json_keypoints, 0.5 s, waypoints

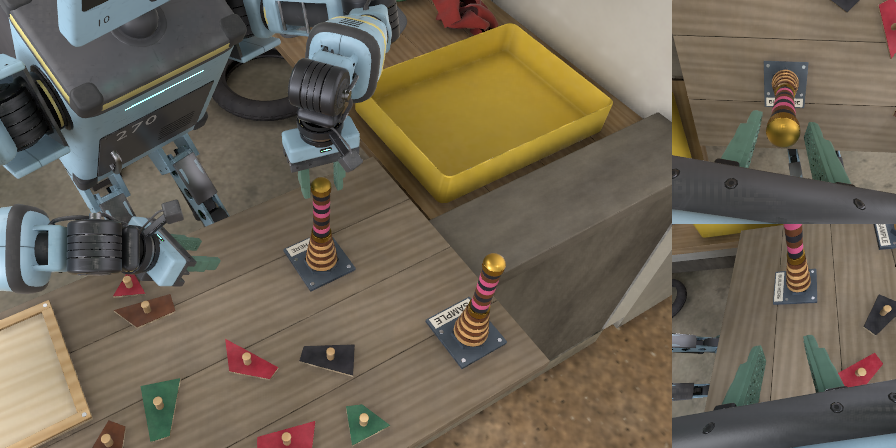R 487 -148 187, 0 70 -71, 100 0 0, 41. L 536 66 233, 0 2 -100, -39 -92 -2, 46. Base. Camera 1081 -412 1033, -46 43 -78, 67 74 1
{"right": {"points": [487.4, -232.7, 272.6, 456.4, -148.2, 187.4, 517.7, -148.0, 187.4]}, "left": {"points": [536.3, 64.2, 353.2, 523.3, 36.2, 232.7, 549.3, 96.5, 233.8]}, "base": [0.0, 0.0, 0.000]}

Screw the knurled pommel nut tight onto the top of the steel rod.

{"right": {"points": [487.3, -232.1, 272.0, 456.7, -147.4, 186.9, 518.1, -147.1, 187.3]}, "left": {"points": [535.2, 65.6, 354.8, 554.2, 41.4, 234.2, 516.5, 95.2, 235.4]}, "base": [0.2, 0.6, 0.000]}
